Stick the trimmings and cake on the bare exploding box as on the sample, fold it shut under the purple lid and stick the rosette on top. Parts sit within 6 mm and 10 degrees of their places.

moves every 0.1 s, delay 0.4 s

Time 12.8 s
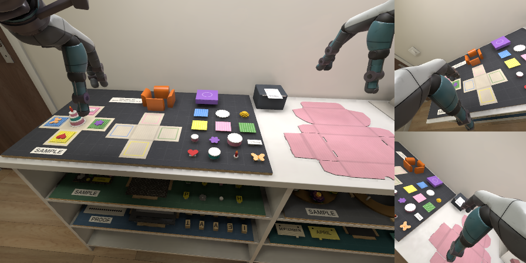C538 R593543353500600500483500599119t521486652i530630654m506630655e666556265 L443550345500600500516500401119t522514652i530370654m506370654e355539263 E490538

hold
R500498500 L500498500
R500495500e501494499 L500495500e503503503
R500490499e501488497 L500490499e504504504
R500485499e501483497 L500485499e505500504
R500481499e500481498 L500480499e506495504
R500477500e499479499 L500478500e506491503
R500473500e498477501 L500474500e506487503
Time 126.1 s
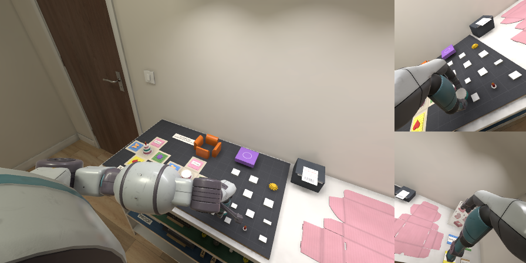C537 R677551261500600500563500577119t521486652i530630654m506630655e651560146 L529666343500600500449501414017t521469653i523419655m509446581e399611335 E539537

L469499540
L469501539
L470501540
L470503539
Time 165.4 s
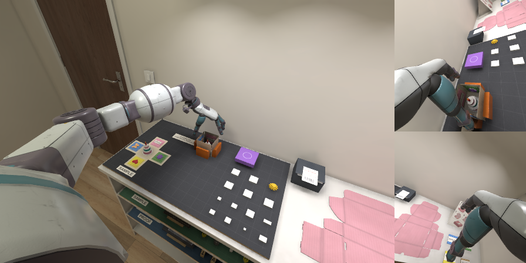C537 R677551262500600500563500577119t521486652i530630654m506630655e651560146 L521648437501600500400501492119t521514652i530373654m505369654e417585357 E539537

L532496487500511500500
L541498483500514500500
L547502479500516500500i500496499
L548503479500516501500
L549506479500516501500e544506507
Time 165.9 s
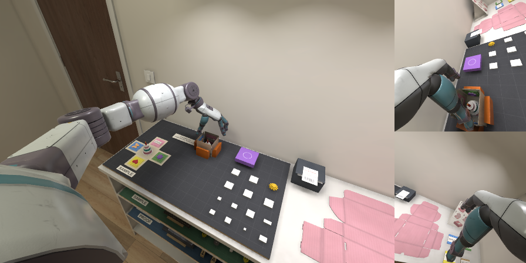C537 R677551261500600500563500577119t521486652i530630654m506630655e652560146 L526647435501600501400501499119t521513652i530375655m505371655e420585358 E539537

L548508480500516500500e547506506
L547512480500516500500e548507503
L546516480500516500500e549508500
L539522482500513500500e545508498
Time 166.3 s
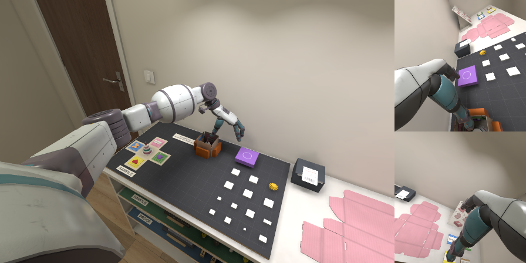C537 R677551261500600500563500577119t521486652i530630654m506630655e651560146 L545648426500600500402500522119t522513652i530373654m505371655e434588361 E539537

L530525487500510500500e537509496
L517522493500506500500e525507496
L507519496500503500500
L502510499
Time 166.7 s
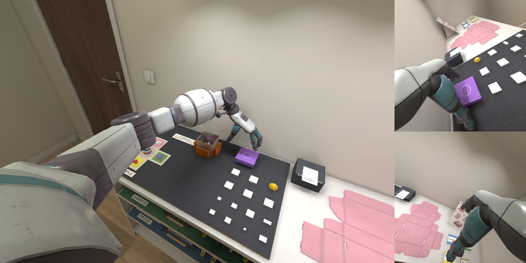C537 R677551261500600500563500577119t521486652i530630654m506630655e651560146 L566655417500600500411500546119t521513652i530372654m505371655e458592362 E539537

hold
hold
hold
L500507501t500496501i500502500m500502500
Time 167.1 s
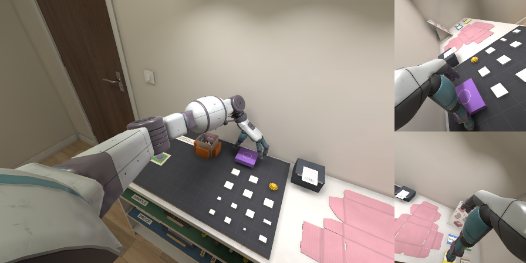C537 R677551261500600500563500577119t521486652i530630654m506630655e651560146 L571662415500600500414500551119t521513652i530372654m505371655e465594361 E539537

L500514501t500493501i500505500m500505500
L499516500i500503500
L500513500i500499499m500505500
L500510501i500496498m500505500
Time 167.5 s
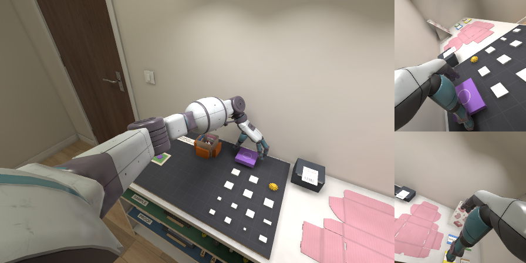C537 R677551262500600500563500577119t521486652i530630654m506630655e651560146 L571663415501600500414500551119t521512652i530372654m505371655e466595360 E539537

L500508500m500505500
L500504500t500505499i501490497m500505500
L500502500m500505500
Lm500505500
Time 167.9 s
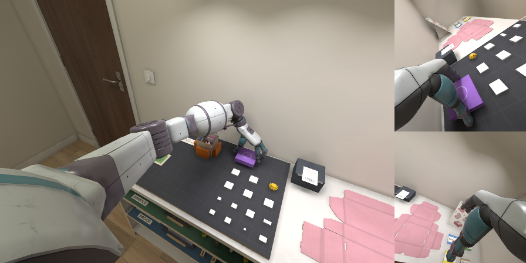C537 R677551261500600500563500577119t521486652i530630654m506630655e651560146 L571669415501600500414500551106t521506653i529382657m505377654e468597359 E539537

Lm500505500
Lm500505500
Lm500505500
Lm500505500
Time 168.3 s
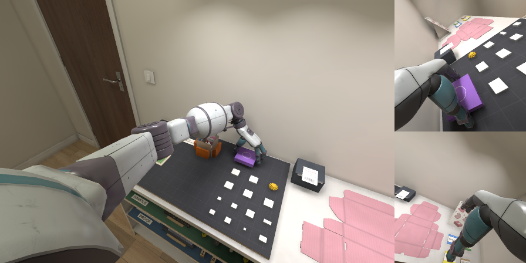C537 R677551261500600500563500577119t521486652i530630654m506630655e651560146 L571670415501600500414500551109t521510653i530377656m506384654e469598359 E539537

L500499500m500505500
L500498500m500501500
L500496500t500495501i500498499
L499492500t500491502i499500500m500501500
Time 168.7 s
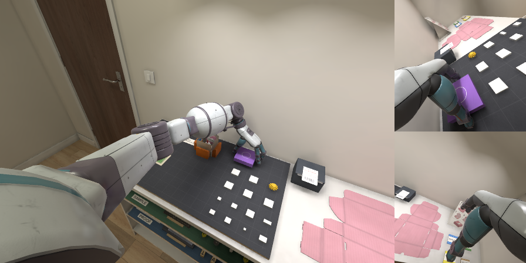C537 R677551262500600500563500577119t521486652i530630654m506630655e651560146 L571670415501600500414500551107t521510653i530377656m506389654e469598359 E539537

L498486501t500490502i500501500m500503499
L494478502m500504500
L488471504500500499500i500499500m500506500
L476467509500500498500t499496501e472486507
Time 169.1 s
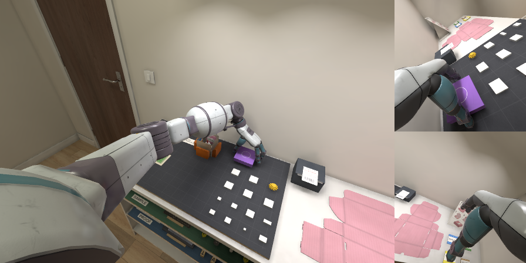C537 R677551261500600500563500577119t521486652i530630654m506630655e651560146 L571669415501600500414500551102t522507654i530379656m506390655e468597359 E539537

L465466514500500497500i500497499
L456470518500500497500
L452478519500500497500t499494501
L450485520501500496500m501505499
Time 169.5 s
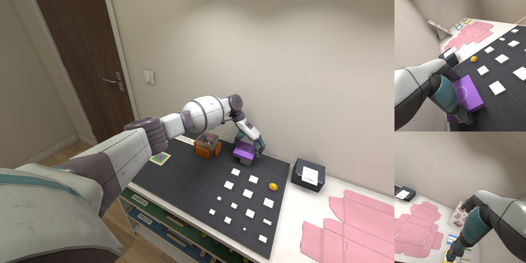C537 R677551261500600500563500577119t521486652i530630654m506630655e651560146 L566657417502600501414501551099t522505654i529381657m505390655e460593361 E539537

L449489520501500496500e464492499
L448493520501500497500e467492498
L449496521501500497500e472494497
L454502518500500497500e478498497
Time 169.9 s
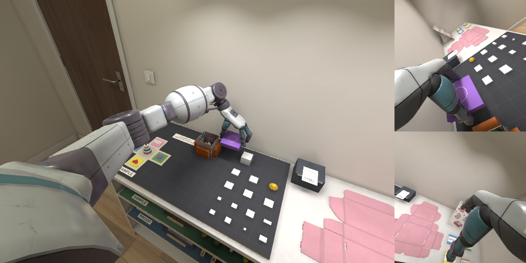C537 R677551262500600500563500577119t521486652i530630654m506630655e652560146 L550648424506600502414504551098t522505654i529385657m505390655e448590362 E539537

L462505515500500497500e484499497
L474507511
L485508507
L493507502
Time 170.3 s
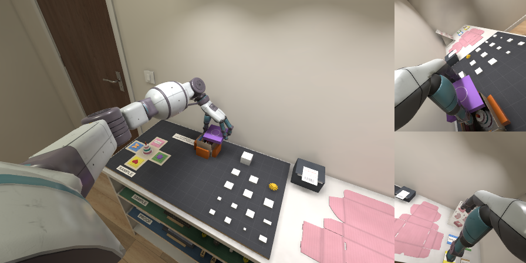C537 R677551261500600500563500577119t521486652i530630654m506630655e651560146 L528645433512599503414508551097t522505654i529385657m506390654e434587361 E539537

hold
L500499500
Lt498496501m500506500
L500499500
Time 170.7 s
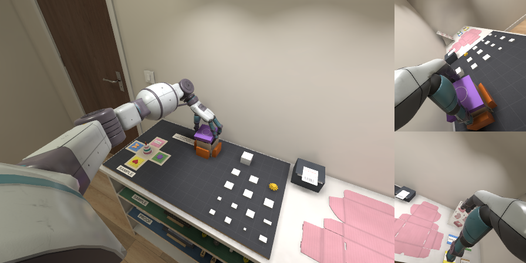C537 R677551262500600500563500577119t521486652i530630654m506630655e652560146 L518649437514599503414511551097t522505654i529385657m506390654e430587360 E539537

L502492503
L505486508500500502500
L512484519499501506500
L519488528498501509500
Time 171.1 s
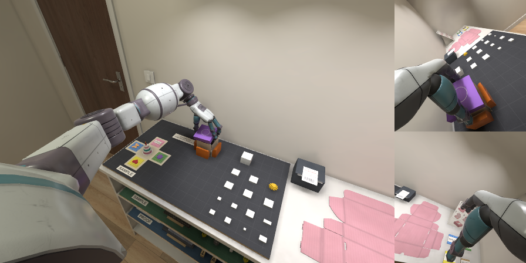C537 R677551262500600500563500577119t521486652i530630654m506630655e651560146 L518649437514599503414510551098t521506654i529385657m506390655e429587360 E539537

L521495529498500509500
L517504522499500507500
L508505512500500505500
hold
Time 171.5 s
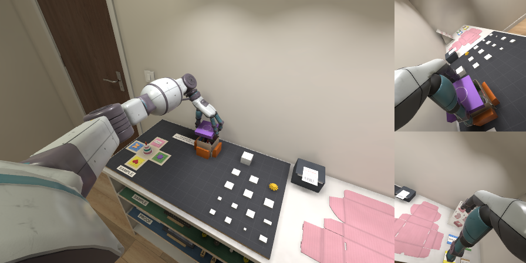C537 R677550262500600500563500577119t521486652i530630654m506630655e652560147 L521643442509600502414507551099t521506654i529385657m506390655e437585363 E539537

L498499501
hold
hold
L501501500500500500500t500494501m500505500
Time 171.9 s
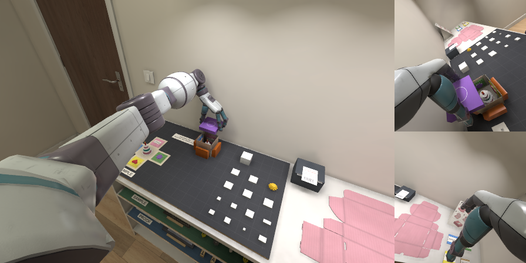C537 R677551262500600500563500577119t521486652i530630654m506630655e651560146 L526644449500600500414500551099t521506654i529385657m506390655e461577366 E539537

L501500500
hold
L500499500
hold
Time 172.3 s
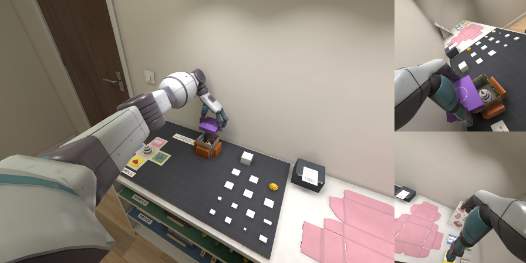C537 R677551262500600500563500577119t521486652i530630654m506630655e652560146 L526644450500600501414500551098t521506654i529385657m506390655e462578366 E539537

L501500500
hold
hold
L498492498500499500500
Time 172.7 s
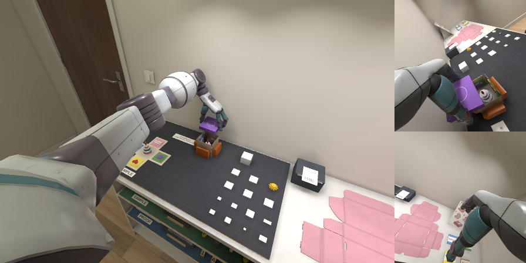C537 R677551262500600500563500577119t521486652i530630654m506630655e652560146 L526643450500600501414500551097t521505654i529385657m505390655e462578366 E539537

L495483494500498500500
L489478485500496500500e449502498
L483478475500494500500
L477480467500492499500
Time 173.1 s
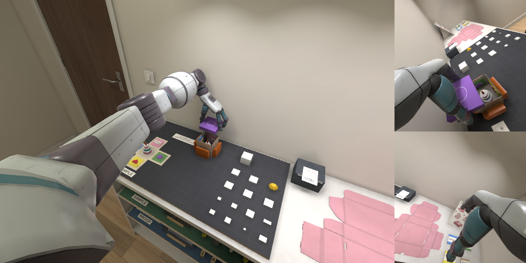C537 R677551262500600500563500577119t521486652i530630654m506630655e651560146 L526643449500600501414500551097t521505654i529385657m505390655e462577366 E539537

L474482461499490498500
L471487457499489499500
L471489454499489499500e427489477
L471492453498488499500e431482474
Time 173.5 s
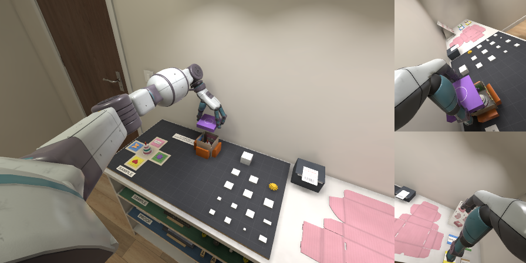C537 R677551261500600500563500577119t521486652i530630654m506630655e651560146 L521635442499600502411499545097t521505654i529385657m505390655e443578365 E539537

L470494454498488499500e435477472
L470496454499488499500
L470498454499488499500
L472498455499489499500
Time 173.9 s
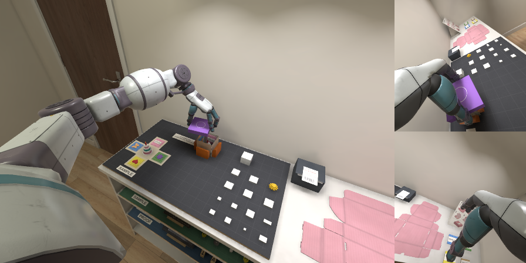C537 R677551261500600500563500577119t521486652i530630654m506630655e651560146 L510629424500600502405499530097t521505654i529385657m505390655e411577357 E539537

L473501458498490499500
L477503465498491499500
L482505473499493499500
L490504484499496500500
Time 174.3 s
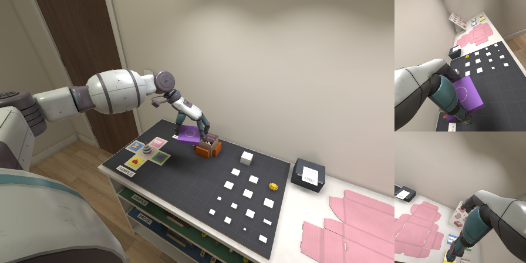C537 R677550261500600500563500577119t521486652i530630654m506630655e651560146 L497627405500600501401500513097t521505654i529385657m505390655e385566345 E539537

hold
hold
hold
hold
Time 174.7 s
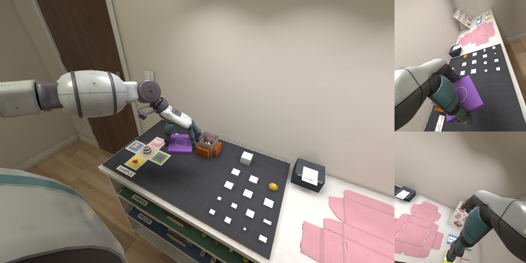C537 R677550261500600500563500577119t521486652i530630654m506630655e651560146 L488629392501600500400501501097t521505654i529385657m505390655e371552335 E539537

Lt500496501
L499500500
L499500500
hold
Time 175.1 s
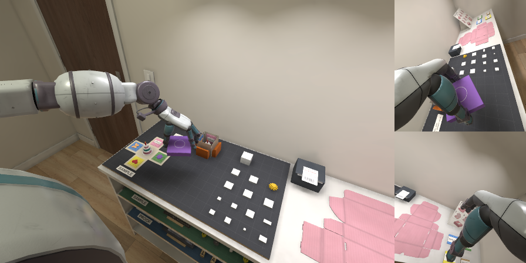C538 R677551261500600500563500577119t521486652i530630654m506630655e651560146 L488629391500600500400500501097t521505654i529385657m505390655e370550334 E539537

hold
L504498506500502499500t500494501i500496499m500506499
L508496513500504499500t500492501i500497499
L515496523499507498500m500507499
L520498530499510498500
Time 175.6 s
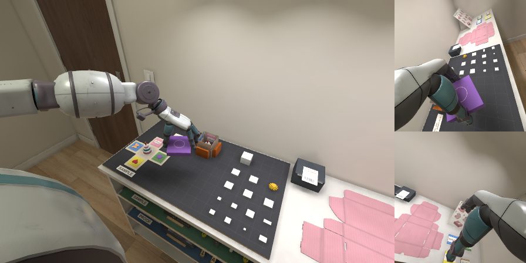C537 R677550261500600500563500577119t521486652i530630654m506630655e651560146 L488629391500600500400500501098t522505654i529385657m505390655e370550334 E539537

L524501537499512497500t499492501i500497499
L526504540499513497500m501507500e544536529
L527506541499513497500
L527507541500513497500
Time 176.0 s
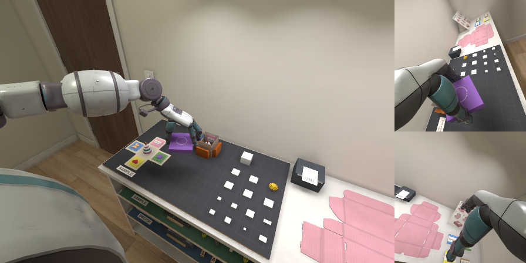C537 R677550261500600500563500577119t521486652i530630654m506630655e652560147 L491628396502600499400502507096t522504654i529386658m505390655e374555338 E539537

L526511539500513497500
L526515539500513497500
L525520538501512497500
L523525535501511498500
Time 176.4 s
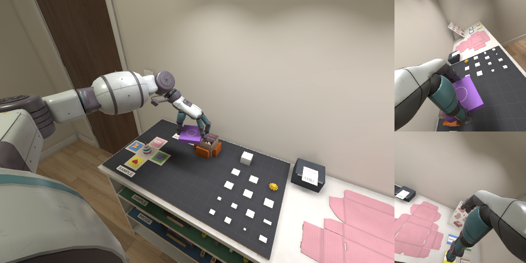C537 R677550261500600500563500577119t521486652i530630654m506630655e651560146 L502629412507600496403507525095t522504654i529386658m506391655e392571349 E539537

L517528526501508499500e553508513
L512528517501505499500e540505508
L505523510502503500500e523505503
L502517504e512505501
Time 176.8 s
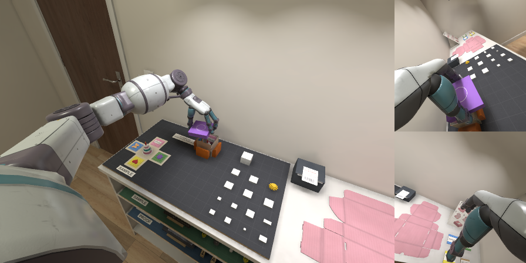C537 R677550261500600500563500577119t521486652i530630654m506630655e651560146 L513635428512599494411513543095t522504654i529386658m506391655e418582358 E539537

L499510501501500501500
hold
hold
hold
